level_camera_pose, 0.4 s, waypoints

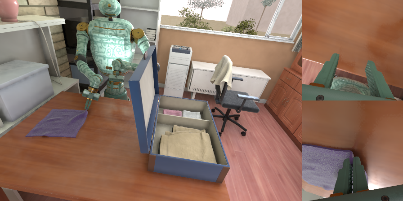R -404 677 943, -28 85 -44, 92 36 12, 4. L -229 614 1118, -3 91 -42, -100 -1 3, 47. Base. Camera 709, 5 52 85, 100 -9 0
R399669486472585456592536512004 L443654530497591458400499503047 B500500500

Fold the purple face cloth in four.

R403669499484592463595525519001 L458652521500591459400499496047
